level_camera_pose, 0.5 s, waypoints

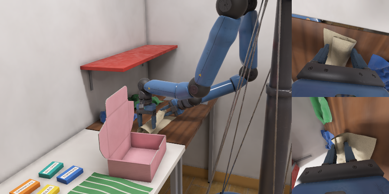R 75 603 1553, -80 47 38, 43 88 -20, 27. L -22 602 1365, 1 100 -4, -91 2 42, 70. Base. Camera 642, -1 31 95, 100 5 0
R519651638420547538543588480027 L495650591501600496409502542070 B500500500

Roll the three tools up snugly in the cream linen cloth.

R519651638420547538543588480018 L495651591530594482415535540060
